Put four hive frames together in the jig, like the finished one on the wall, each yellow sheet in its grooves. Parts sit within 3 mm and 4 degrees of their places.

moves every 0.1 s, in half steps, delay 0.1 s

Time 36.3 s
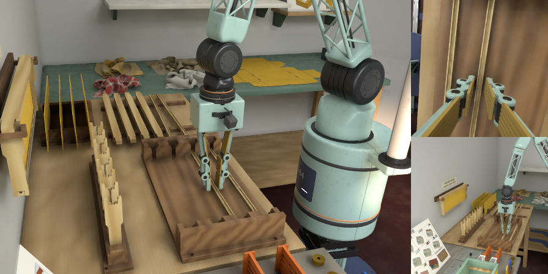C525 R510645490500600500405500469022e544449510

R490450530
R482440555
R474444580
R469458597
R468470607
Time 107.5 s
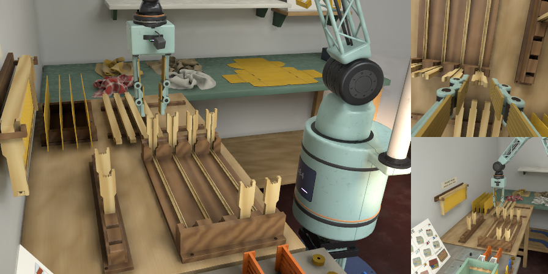C525 R465607531500600500405500469044e548441543

R480438452500500500503
R469456427
R462472408
R457488398
R457498398
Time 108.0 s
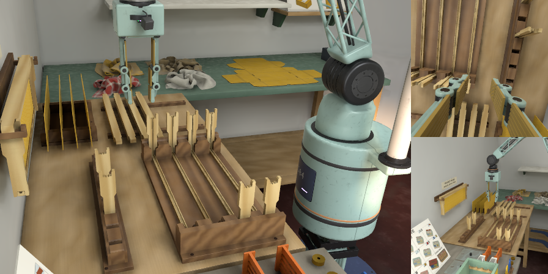C525 R457594514500600501405500470047e552440538

R457504398
R455510397
R457516398
R458522401
R462532408
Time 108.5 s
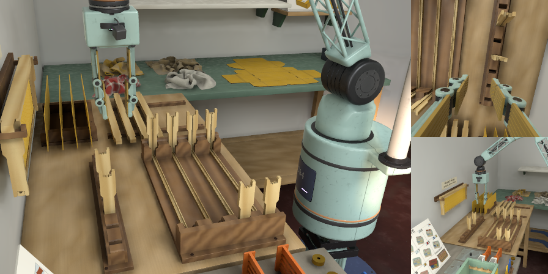C525 R446596489501600502405501470047e540448525

R468538423
R480540452
R490534478
R498520493
R499508497
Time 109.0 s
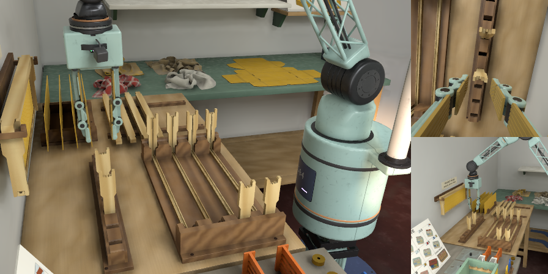C525 R440604475501600501405501470047e531456515

hold
hold
R500512500
R500522500
R500538500
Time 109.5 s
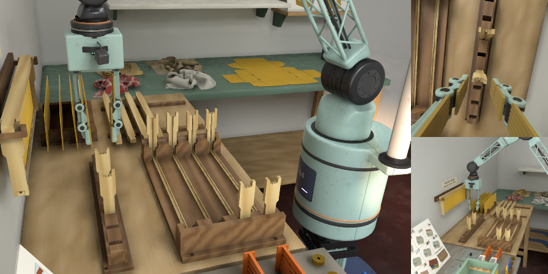C525 R440606475500600500405500469047e530456515

R500544500
R500540500
R500528500
R502516501
R500510500500500500460
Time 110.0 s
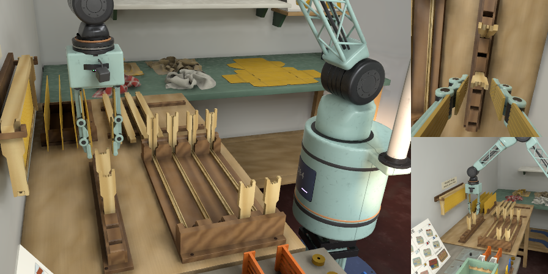C525 R440615475500600500405500469047e526459513

R500504500500500500460
R500502500500500500460
R500502500500500500460
R500502500500500500465
hold
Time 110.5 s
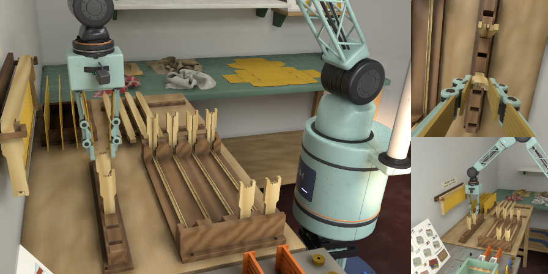C525 R440616475500600500405500469034e526460513

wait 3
R500486500
R500468500
R500446500
R503438497
R523440488
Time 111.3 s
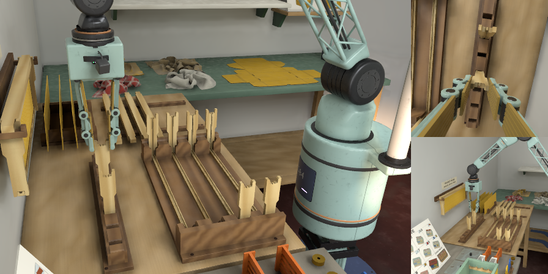C525 R440608475500600500405500469033e529457514

R546450475
R574464461
R592472450
R604482445
R604488445
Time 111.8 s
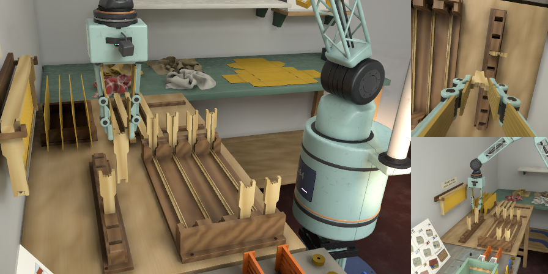C525 R457597465498600500405499470033e542449514

R606492446
R604494443
R604496443
R604498443
R606500444
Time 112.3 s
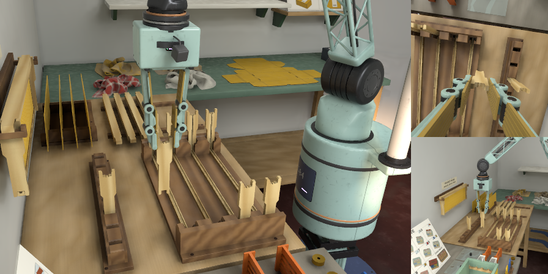C525 R483596451498600501405498469033e559443510

R604500443
R599504446
R589508451
R566512464
R540514479
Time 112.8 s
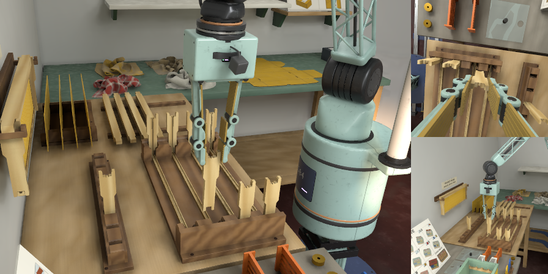C525 R508596437498600501405498469033e572440505

R518510491
hold
hold
hold
R500512500
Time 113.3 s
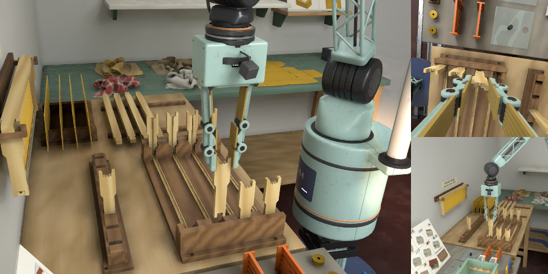C525 R512598435500600500405500469033e573440504

R500524500
R498534499
R500536500
R500544500
R500548500
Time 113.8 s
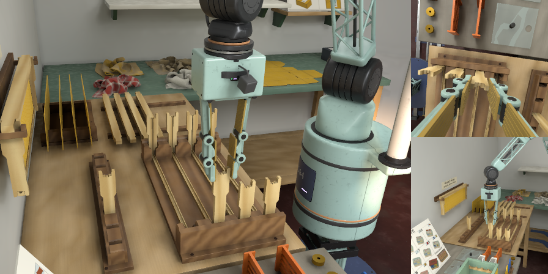C525 R512605435500600500405500469033e570442501

R500544500
R500534500
R500520500
R500510500
R500506500
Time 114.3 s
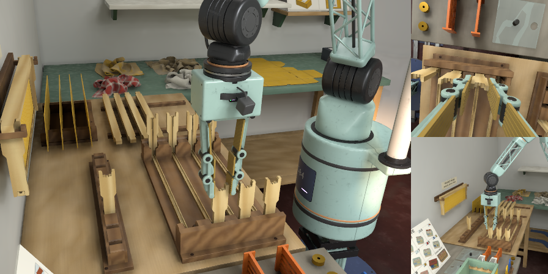C525 R512614435500600500405500469033e566445496

R500506500
hold
hold
R500502500500500500510
R500500500
hold
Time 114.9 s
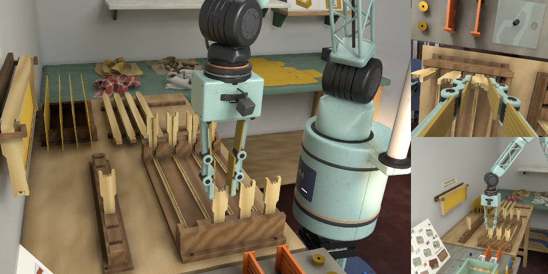C525 R512615435500600500405500469039e566445496

R500498500
R500486500
R500470500
R497444501
R491428501
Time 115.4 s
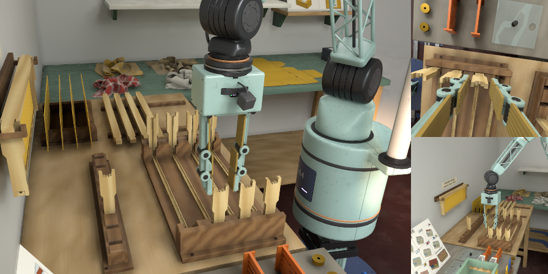C525 R512611435500600500405500469044e567444498

R468426507
R442438511502500501503
R415458517
R400474518
R388490521
